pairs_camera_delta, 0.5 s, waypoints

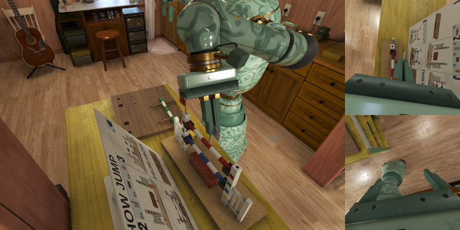R -29 -543 1047, 1 76 65, -32 -62 72, 110. L 85 27 404, 16 96 22, -95 21 -23, 4. Base. Camera 559, -1 -76 -65

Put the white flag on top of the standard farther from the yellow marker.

R: position x=+0 y=+0 z=+0 | L: position x=+59 y=+39 z=-21 rotation rx=-0.5 ry=-8.9 rz=-7.9 grip=-4 | base forward=+0 left=+0 turn_left=+0.0
